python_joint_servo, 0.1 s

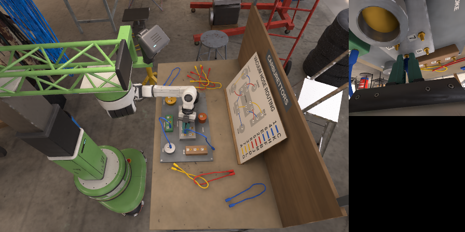R joints -104 49 102 110 -78 -97 92, 592 86 75, -12 -49 -86, 97 -25 0, 12. Torso joints 483. Base. Camera 592 -495 1125, -5 55 -84, 100 0 -7
arm.servo_j([-1.807, 0.851, 1.777, 1.922, -1.362, -1.685, 1.612])
arm.gripper.move(0.012)
torso.move(0.483)
base.move(0.000, 0.000, 0.000)

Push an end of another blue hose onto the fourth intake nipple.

arm.servo_j([-1.786, 0.870, 1.802, 2.004, -1.254, -1.675, 1.530])
arm.gripper.move(0.000)
